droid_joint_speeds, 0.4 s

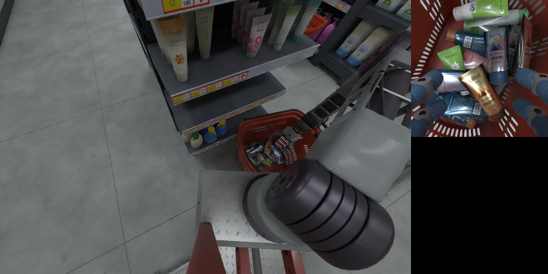R joints 39 78 92 16 31 -96, 685 -258 285, -16 31 -94, 76 65 8, 76, tips 18 -46 147, 18 46 147, -18 46 146, -18 -46 147. Torso joints 154. Base. Camera 308 193 1104, 44 2 -90, 5 -100 0

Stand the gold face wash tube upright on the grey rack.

[0.10, 0.25, -0.35, 0.10, 0.06, -1.00, 0.40, 0.000, 0.000, 0.000, 0.000, 0.000, 0.000, 0.000, 0.000, 0.000, 0.000, 0.000, 0.000, 0.000, 0.000, 0.000, 0.000]
